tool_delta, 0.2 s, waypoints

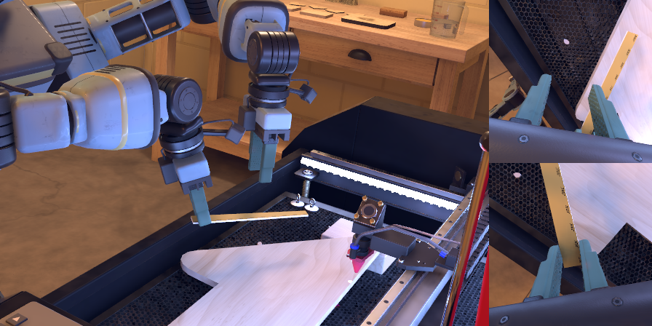R -25 514 1013, 27 96 10, 27 3 -96, 22. L 69 467 1105, 0 100 -1, 33 -1 -95, 45. Camera 1386, 3 38 92, 100 -9 0

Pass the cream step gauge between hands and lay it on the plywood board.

R520533524500505511478 L517470491500500500500
